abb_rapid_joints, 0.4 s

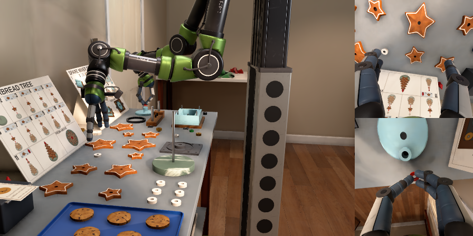R joints 37 21 60 -20 -112 -32, 422 -521 900, 5 -3 -100, 99 -12 5, 2, tips 0 -9 145, 12 10 146, -12 10 146. L joints 6 3 98 -39 -93 -103, 484 330 987, 0 0 -100, 5 100 0, 126, tips 0 75 145, 12 -74 147, -12 -74 147. Torso joints 816. Base. Camera 211 1406 1302, 2 -97 -25, -100 -2 1
T_ROB_R: MoveAbsJ [37.0,20.9,59.7,-20.0,-112.0,-31.7], vmax, fine, tool0;
T_ROB_R: g_MoveTo 1.9;
T_ROB_R: Set_thumb [0.0,-8.8,145.3];
T_ROB_R: Set_index [11.5,10.0,146.3];
T_ROB_R: Set_middle [-11.5,10.4,146.1];
T_ROB_L: MoveAbsJ [5.6,2.9,97.7,-39.5,-92.5,-103.4], vmax, fine, tool0;
T_ROB_L: g_MoveTo 126.1;
T_ROB_L: Set_thumb [0.0,75.2,145.4];
T_ROB_L: Set_index [11.5,-74.1,146.5];
T_ROB_L: Set_middle [-11.5,-74.1,146.5];
Set_torso [816.0];
Set_base [0.0,0.0,0.0];

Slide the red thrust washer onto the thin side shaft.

T_ROB_R: MoveAbsJ [37.0,18.0,65.8,-20.3,-112.0,-32.9], vmax, fine, tool0;
T_ROB_R: g_MoveTo 0.0;
T_ROB_R: Set_thumb [0.0,-5.3,144.3];
T_ROB_R: Set_index [11.5,6.5,144.8];
T_ROB_R: Set_middle [-11.5,7.7,144.9];
T_ROB_L: MoveAbsJ [5.6,2.9,97.6,-39.5,-92.5,-103.4], vmax, fine, tool0;
Set_base [0.2,-0.1,0.0];
